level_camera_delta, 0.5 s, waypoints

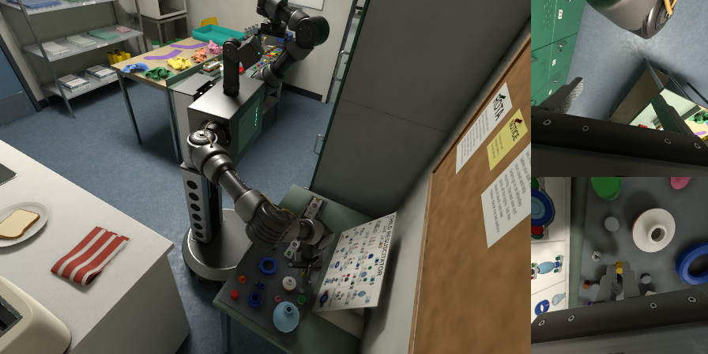R 245 1017 508, 0 100 0, -100 0 1, 11. L 68 445 1335, 0 99 16, -97 -4 24, 110. Base. Camera 1807, 6 69 72, 100 -9 0

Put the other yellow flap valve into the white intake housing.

R523464599499471500498 L500500501 B500500500
